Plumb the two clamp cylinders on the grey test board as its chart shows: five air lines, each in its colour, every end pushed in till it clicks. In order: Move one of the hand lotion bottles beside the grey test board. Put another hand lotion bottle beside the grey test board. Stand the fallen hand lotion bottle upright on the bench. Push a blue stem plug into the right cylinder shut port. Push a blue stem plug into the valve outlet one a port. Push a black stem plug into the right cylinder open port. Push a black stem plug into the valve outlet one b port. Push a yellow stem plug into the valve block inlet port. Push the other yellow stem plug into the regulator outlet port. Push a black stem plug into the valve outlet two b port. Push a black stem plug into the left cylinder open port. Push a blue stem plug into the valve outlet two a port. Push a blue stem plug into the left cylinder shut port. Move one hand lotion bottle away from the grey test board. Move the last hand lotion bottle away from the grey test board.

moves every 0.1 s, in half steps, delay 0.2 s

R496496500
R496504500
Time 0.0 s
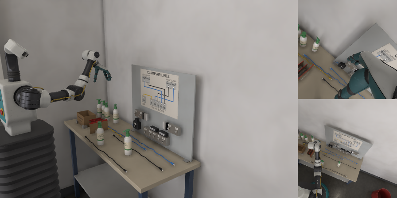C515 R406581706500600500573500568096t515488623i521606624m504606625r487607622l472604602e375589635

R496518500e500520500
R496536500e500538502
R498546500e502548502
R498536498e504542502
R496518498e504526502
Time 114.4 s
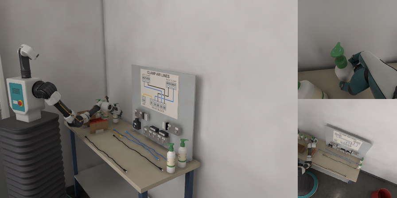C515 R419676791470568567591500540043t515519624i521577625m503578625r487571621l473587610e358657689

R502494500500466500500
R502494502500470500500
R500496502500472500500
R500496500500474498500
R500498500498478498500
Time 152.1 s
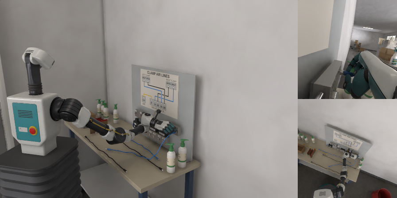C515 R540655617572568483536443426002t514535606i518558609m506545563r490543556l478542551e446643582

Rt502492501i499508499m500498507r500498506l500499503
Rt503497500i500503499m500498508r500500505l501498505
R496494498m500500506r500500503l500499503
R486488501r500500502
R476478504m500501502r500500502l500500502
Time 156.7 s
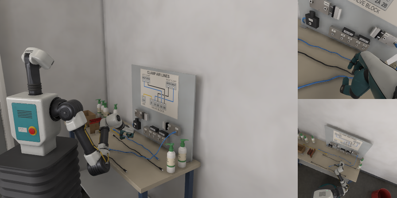C515 R459670630493597524585494552014t517527606i517567608m506544574r490540566l479540559e429666537

R498498502
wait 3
B502502496
B510509484
B520520467
B530529451
B538536439
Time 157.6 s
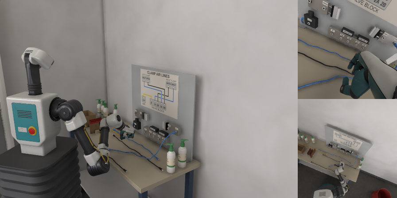C515 R461670628493597525587494549014t517527606i517567608m506544574r490540566l479540559e425667539

B543539432
R500500504 B544540431
B542537435
B535532445
B526524458
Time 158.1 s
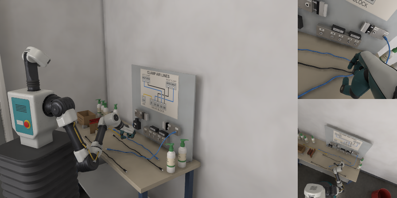C515 R463670629499597525596494529014t517527606i517567608m506544574r490540566l479540559e409666548

B515514475
hold
hold
hold
hold
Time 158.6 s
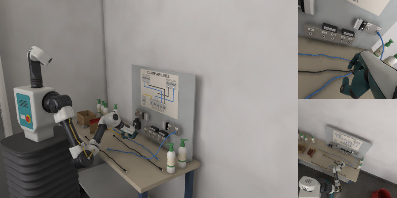C515 R465670628502597525598494518014t517527606i517567608m506544574r490540566l479540559e404666551

hold
hold
hold
hold
hold
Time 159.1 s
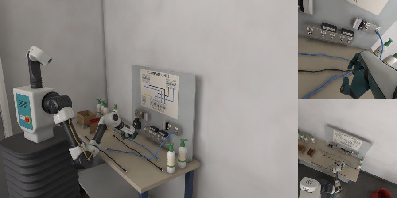C515 R465670628501597525598494519014t517527606i517567608m506544574r490540566l479540559e403666552

hold
R483508511502492502500
R466522521506484506500
R446534530509476507500
R436540533511472509500
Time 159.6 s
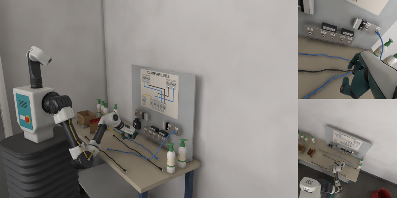C515 R463671629500597526597494522014t517527606i517567608m506544574r490540566l479540559e401667552

R427542536511468511500
R422542534511468511500
R420536532509468511500
R422530532509466511500
R432520531509466511500
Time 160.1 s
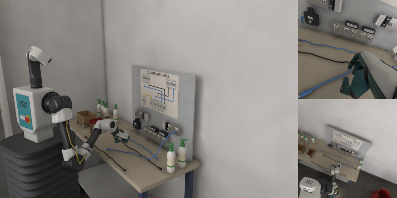C515 R446681637484593532589500545014t517527606i517567608m506544574r490540566l479540559e386671552

R444514528509466509500
R454508526509466509500
R462504523509466509500
R468500523509466507500
R469502520509466507500
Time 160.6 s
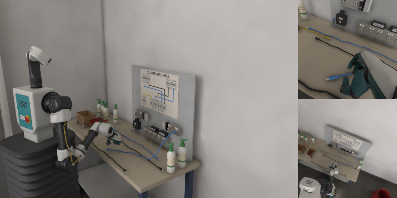C515 R430686644467589531572502570014t517527606i517567608m506544574r490540566l479540559e383671552

R473514516509470507500
R479524512509476507500
R486532505506484504500
R492532503504492502500
R496520502
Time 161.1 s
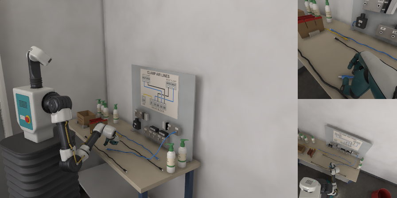C515 R423690647454584528552500586014t517527606i517567608m506544574r490540566l479540559e388670550

hold
R498498502
hold
hold
R501514508498504500500t500502499i500498499
R503530514498506500500t501506498i501494498m500500498r500500498l500500499
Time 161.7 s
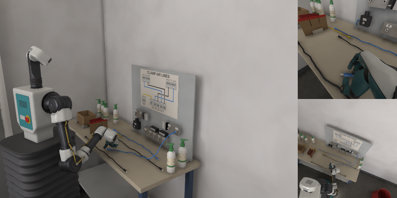C515 R422694647453584528550500587014t517527606i517567608m506544574r490540566l479540559e387670549

R503540516498506500500t500502499i500498499m499500500r499500500l500499500
R503538512t501506498i501495498m500500498r500501498l500500499
R500528506t500499501i500499501m500500501r500500501l500500501
R500518502500502498500t500504499i501495499m500500499r500500499l500500499
Rt500499501i500500501m500500502r500500501l500500501
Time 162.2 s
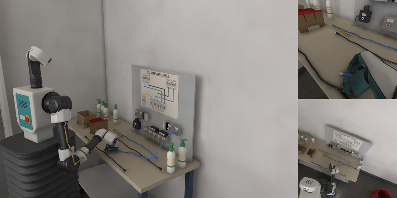C515 R423701650454584528553500585006t518532605i518562606m506544572r490540564l479539558e383671554

R498512502t500504499i500496499m500500499r500501499l500501500
Rt500502502i500497502m500500502r500500502l500500502
Rt500503501m500500501r500500502
R498510500t500502500i500498500l500500501
Rt500508496i501492496m500500497r500501498l500501499
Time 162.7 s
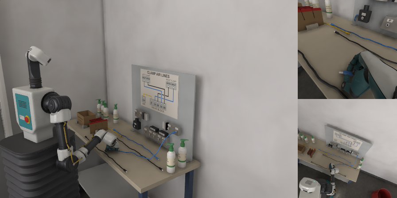C515 R423702650456585529554499584002t518534606i518559608m506543573r490540565l479539558e382672554

Rt501513493i502488493r500500497l500500497
Rm500500497r500500497l500500497
Rt501513493i502488493m500500497r500500497
Rm500500497r500500497l501501498
R494508498500500506500m500500497l501501498
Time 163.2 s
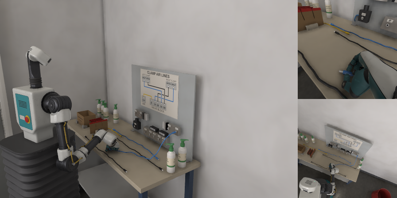C515 R424702650456585529554499584000t518536606i518558607m506543571r490540562l479539556e382672554

R494500496501500508500m500500497r500501497l500501498
R494490496503500512500
R494480496507502517500m500500497l500500498
R496472498512502521500
R498466500514502525500t501511494i502489494m500501498r500501498l500501498
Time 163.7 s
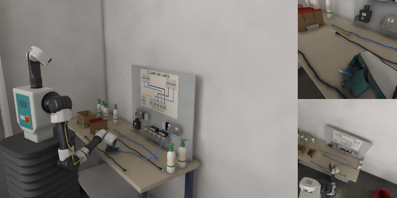C515 R423701650453583529553500585000t518536606i518558607m506543566r490540558l479540553e385671552

R500464502516500527500t500507497i501493497m500501498
R500470502516500527500t500505498i501494498r499501499
R498476500514500523500t500506497i501494497m500501499r499502499l500501499
R498486500509500513500t501507496i502493496
Rt501508496
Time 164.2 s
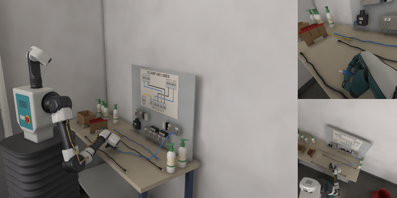C515 R423693650437567539553501585000t518536606i518558608m506545563r490542556l479541551e396666543

Ri501492496
R498498502
hold
hold
hold
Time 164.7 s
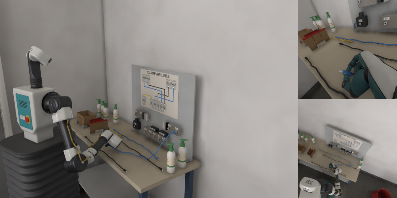C515 R423692650434563541553500585001t518536606i518558608m506545562r490543555l478542550e397666542

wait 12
R511496507496508502500
R525494512492516503500
R541492517488524503500
R550490518486528503500
R558486520486534505500
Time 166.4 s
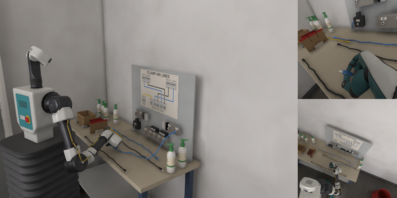C515 R426691652436564543559504581001t518536606i518558608m506545562r490543555l478542550e397667545

R560486519486538505500
R558486518488540505500t501509495i502491495
R557484516490540505500t501511494i502490494
R553486514490540505500t500512493i502489493
R551484514490540505500t501513493i503488493
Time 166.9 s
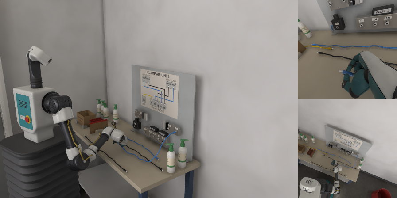C515 R441689657449566554580515558001t518536606i518557608m506545562r490543555l478542550e397669554

R547486512492542505500
R545486511492542505500i501487492
R541488509492540505500t502514491
R537488507492540505500
R535492507492540505500
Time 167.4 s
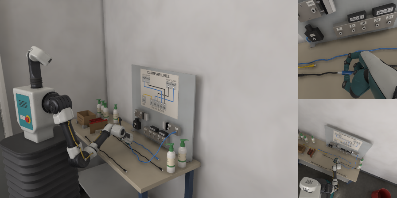C515 R456685660468569565595523522000t516536607i523557608m506545562r490543555l478542550e395670565

R535494507492540507500
R535500509492540507500
R539502513492540507500
R539506517492540507500t504514492
R542506519493540509500
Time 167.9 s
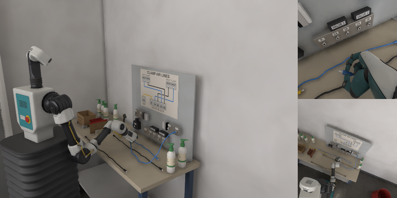C515 R465685662486572569595528490000t517536607i523557608m506545562r490543555l478542550e394670579

R542508521491540509500
R542506523489540507500
R542506527489540507500
R542502529489540507500
R542498529486540505500
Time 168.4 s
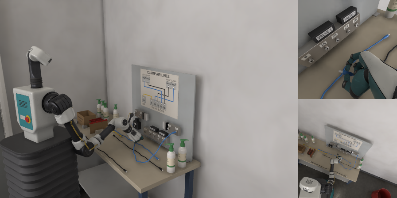C515 R477688667504576564584533456000t517536607i523557608m506545562r490543555l478542550e398665596

R540496527486538503500
R536492525488534501500t505514492
R530488520488530501500
R519486513490522501500
R513486507492516499500
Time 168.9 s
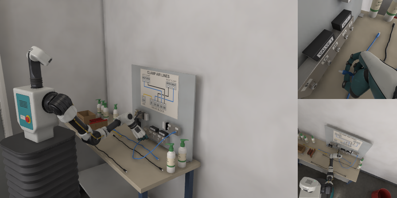C515 R489688673520583552563529428000t518536607i523557609m506545562r490543555l478542550e406653613

R504492502
R500494502
R498496500500500500500
Rt505514492i499486491
hold
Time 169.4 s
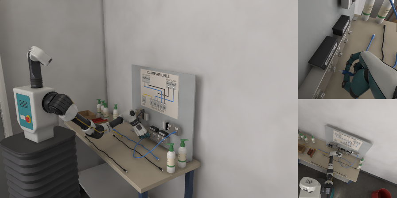C515 R492687675525585546556526421000t518536607i523558609m506545562r490543555l478542550e408649617

hold
Rt502510495i501492496
R496496498t500507496i501495497
hold
R496496498
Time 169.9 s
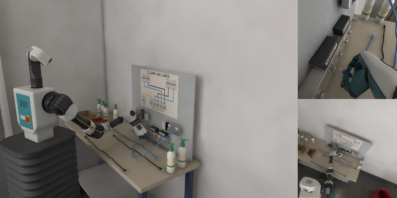C515 R492687675525585546556526421000t520536607i518557608m506545562r490543555l478542550e408649617

hold
hold
R500496506
R503496514
R505496516
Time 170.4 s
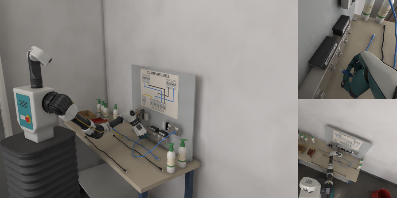C515 R492687675525585546556526421001t520536606i518558608m506545562r490543555l478542550e408648617

R505496510
R504494504
R502492500
hold
R498492500
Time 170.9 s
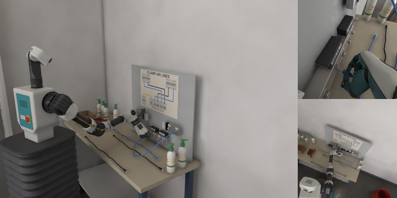C515 R493687677525585546556526421001t519536606i518558608m506545562r490543555l478542550e409646619

R498492502
R500492502
hold
Ri501493496
Rt501509495i502491495
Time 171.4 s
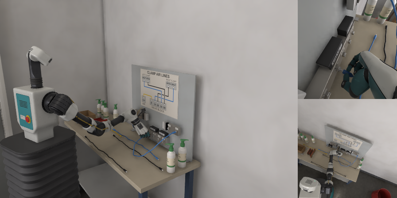C515 R493686677525585546556526421001t519536606i518558608m506545562r490543555l478542550e409645619

Rt501510495
Rt501511494i502489494
R500494500500498500500t502517490i503484489m500500501r500500501l500500501
R504494496500496500500t502520487i504481487
R508494497
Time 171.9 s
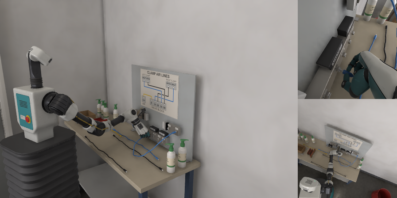C515 R494686677525585546556526422000t519536606i518558608m506545562r490543556l478542551e409645619

R508494501502500500500
R508492505500506500500t504520487i504480486r500500499
R511492507500512500500
R511492509500516500500
R511494507500516500500
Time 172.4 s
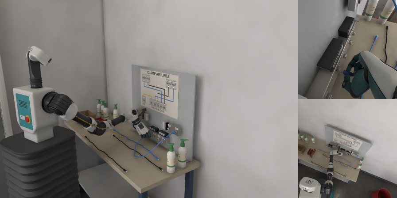C515 R495686678525586545554526420000t517536606i518558609m506545563r490543556l478542551e411643621

R513494509500516500500
R513494509500514500500
R513494509500510500500
R513496507500506500500
hold
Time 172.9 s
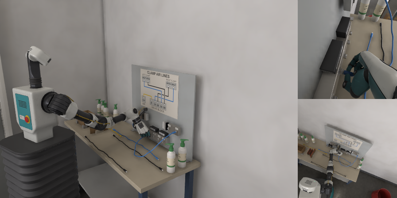C515 R496686679530586542545526414000t516537606i518558609m506545563r490543556l478542551e413636625

Rt505520488m500500499
hold
hold
hold
R510496505
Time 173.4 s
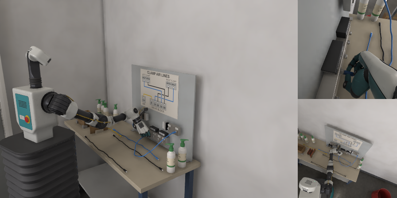C515 R496686679530586541544526414000t515537605i518558609m506545562r490543556l478542551e414635626

R512496505500502500500
hold
R512496505
hold
hold
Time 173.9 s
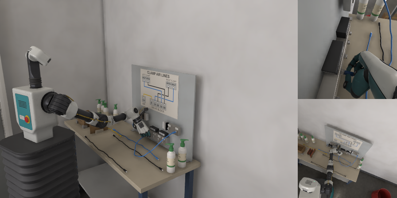C515 R497686679530586541543526414000t514537605i518558609m506545562r490543556l478542551e414634626

hold
R512496505
R513494507
R515496507
R515496507
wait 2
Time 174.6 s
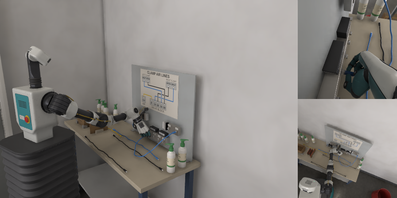C515 R497686680530586541543526413000t513537605i518558609m506545562r490543556l478542551e415633627

R504496500t507518489i505481487
R496496494t507517490i504482488
R493496492t506516491i503484489
Rt504512494i502488493
Rt501504498i500496498
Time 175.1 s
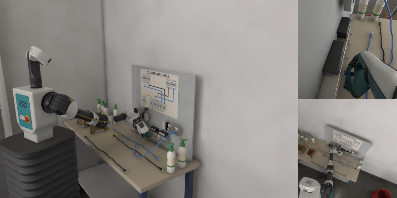C515 R497686679531586542543526414000t514537606i518558609m506545562r490543556l478542551e413636625

Rt499499499i500501500
Rt499497501i500503500
R496498498t499495501i499505500
Rt501492499i499510499m500499505r500500503l501498503
Rt502491499i499507499m500498507r500499504l500499503
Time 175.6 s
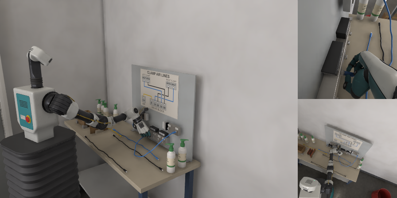C515 R497686679531586541543526414003t514534607i518560609m506545562r490543556l478542551e413636625

Rt503496500m500499508r500498507l500499504
R496494498m500500506r500499504
R491484493m500500504r500501503
R489472487t501501500m500500503r500500502l500500502
R485462483r500500502
